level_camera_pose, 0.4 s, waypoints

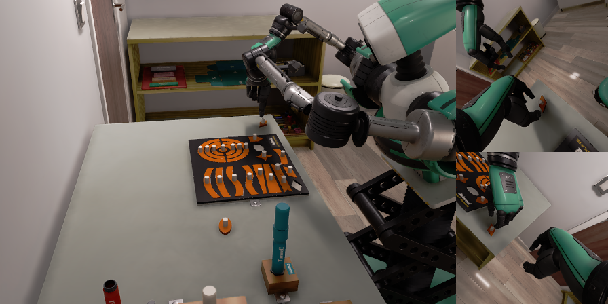R 116 435 1314, 0 100 0, -92 0 -40, 15, tips 15 25 124, 15 68 125, 6 44 74, -9 40 65, -21 39 59. L 109 494 1169, 0 100 0, -16 0 -99, 16, tips 15 -25 124, 15 -69 126, 6 -43 74, -10 -40 66, -22 -39 60. Base. Camera 550, 0 48 88, 100 0 0
R529609579500600500408500460015t500500500i500500500m500500500r500500500l500500500 L527624542500600500484500401016t500500500i500500500m500500500r500500500l500500500 B500500500

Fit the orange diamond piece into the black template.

R529609578500600500408500460016r500499500 L528626545500600500480500402016r500500499l500500499
